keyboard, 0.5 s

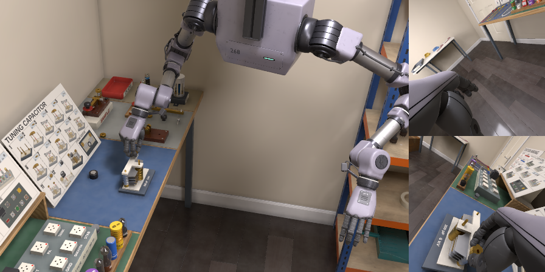R -219 1054 1449, 1 100 0, -46 0 -89, 14, tips 14 31 123, 21 57 124, 5 64 125, -12 43 56, -28 40 50. L 488 1031 1056, 0 100 0, 43 0 90, 96, tips 15 12 123, 26 -105 124, 5 -106 125, -16 -106 122, -40 -102 103. Base. Camera 1158, 2 56 83, 100 -4 0

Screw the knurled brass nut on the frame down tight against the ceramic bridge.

R> d2 s1 k1 e1 x14 thumb 0 1 1 index 0 -3 -1 middle 0 -1 3
